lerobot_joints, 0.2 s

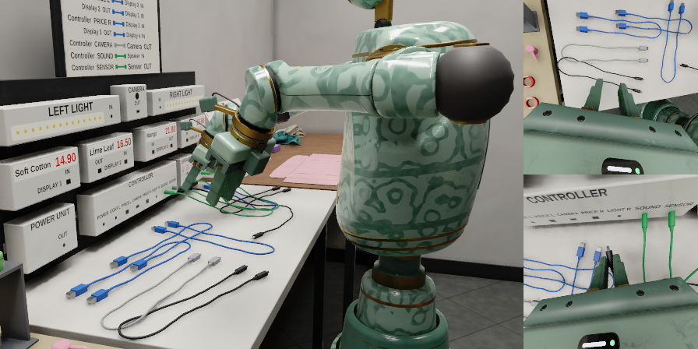R joints 74 31 -82 105 70 -98 103, 544 -107 102, 51 1 -86, 2 -100 0, 11. L joints 90 103 -87 139 103 -67 27, 362 351 202, 43 -25 -87, -50 -87 1, 28. Torso joints 334. Base. Camera 198 1179 425, 11 -97 -22, -99 -11 0
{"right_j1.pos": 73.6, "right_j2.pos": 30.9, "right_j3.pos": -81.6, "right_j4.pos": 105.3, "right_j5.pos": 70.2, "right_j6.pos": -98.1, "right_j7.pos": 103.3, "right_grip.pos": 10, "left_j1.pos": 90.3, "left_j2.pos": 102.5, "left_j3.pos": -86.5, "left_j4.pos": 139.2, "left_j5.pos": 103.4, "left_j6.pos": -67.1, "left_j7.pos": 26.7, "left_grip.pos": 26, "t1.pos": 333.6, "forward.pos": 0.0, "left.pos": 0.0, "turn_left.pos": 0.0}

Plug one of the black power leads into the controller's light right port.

{"right_j1.pos": 73.0, "right_j2.pos": 27.4, "right_j3.pos": -81.4, "right_j4.pos": 97.6, "right_j5.pos": 69.1, "right_j6.pos": -99.4, "right_j7.pos": 108.4, "right_grip.pos": 0, "left_j1.pos": 90.3, "left_j2.pos": 102.5, "left_j3.pos": -86.5, "left_j4.pos": 139.2, "left_j5.pos": 103.5, "left_j6.pos": -67.1, "left_j7.pos": 26.6, "left_grip.pos": 26, "t1.pos": 333.6, "forward.pos": 0.0, "left.pos": 0.0, "turn_left.pos": 0.0}
